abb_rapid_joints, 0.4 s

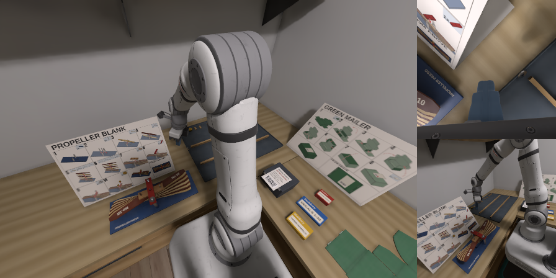R joints -4 12 120 11 42 -56, 501 63 143, 10 14 -98, 80 -60 0, 0. Torso joints 427. Base. Camera -2 118 660, 64 -28 -71, -40 -92 0
MoveAbsJ [-4.4,11.8,120.0,11.3,42.4,-56.5], vmax, fine, tool0;
g_MoveTo 0.0;
Set_torso [427.0];
Set_base [0.0,0.0,0.0];

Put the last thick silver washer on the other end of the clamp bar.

MoveAbsJ [2.7,15.9,118.8,23.7,42.0,-86.1], vmax, fine, tool0;
g_MoveTo 31.0;
Set_base [0.3,0.0,0.0];
